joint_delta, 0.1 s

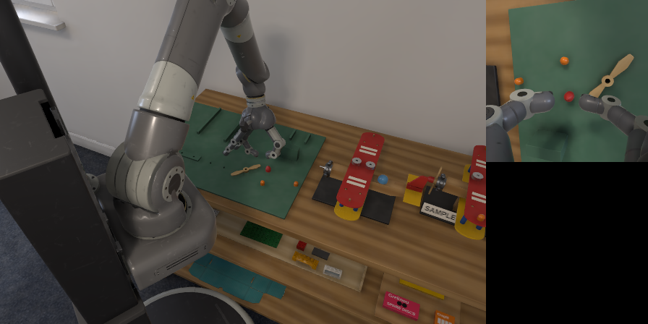R joints -32 43 2 105 -34 58 -83, 483 204 847, -9 -33 -94, -44 86 -26, 29, tips 0 -27 158, 30 125 157, 0 25 160, -30 123 158. Torso joints 772. Base. Camera -50 -518 1636, 40 63 -67, 84 -55 -2

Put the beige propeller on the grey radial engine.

R511486506527541447557499t500500500i500499500m500500500r500502498
